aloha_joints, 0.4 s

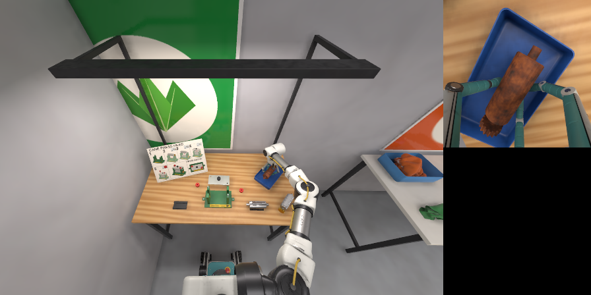R joints 85 37 -103 55 96 -74 -27, 708 -405 45, 0 0 -100, 70 71 0, 37, tips 0 -35 199, 14 14 197, -14 14 197. Torso joints 437. Base. Camera 65 -13 1110, 65 -1 -76, -2 -100 -1
[1.480, 0.648, -1.802, 0.962, 1.668, -1.284, -0.478, 0.21, 0.000, -0.035, 0.199, 0.014, 0.014, 0.197, -0.014, 0.014, 0.197, 0.437, 0.000, 0.000, 0.000]

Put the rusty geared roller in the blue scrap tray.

[1.433, 0.622, -1.794, 0.916, 1.652, -1.253, -0.492, 0.13, 0.000, -0.021, 0.196, 0.007, 0.004, 0.194, -0.007, 0.004, 0.194, 0.438, 0.000, 0.000, 0.000]
